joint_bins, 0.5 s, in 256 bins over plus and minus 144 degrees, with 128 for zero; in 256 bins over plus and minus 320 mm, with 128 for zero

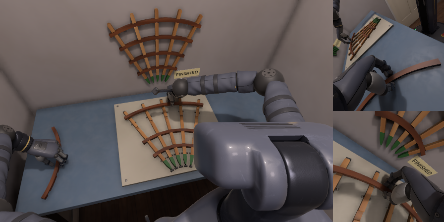R joints 92 30 -111 85 54 -62 87, 655 -155 31, 0 1 -100, 97 -26 0, 10, tips 15 34 124, 24 59 125, 6 58 126, -10 43 56, -22 41 51. L joints 74 52 -84 52 122 -90 -110, 540 401 9, 0 0 -100, 27 96 0, 23, tips 15 -28 125, 24 -66 126, 7 -65 126, -10 -41 66, -21 -40 59. Torso joints 639. Base. Camera 15 158 796, 59 -27 -76, -39 -92 2

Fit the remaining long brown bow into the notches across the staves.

127 128 128 127 127 129 128 0 128 125 129 129 129 128 128 129 129 128 128 128 128 128 128 128 128 128 128 128 128 128 0 128 128 128 128 131 128 128 129 128 128 128 128 128 128 128 128 128 128 128
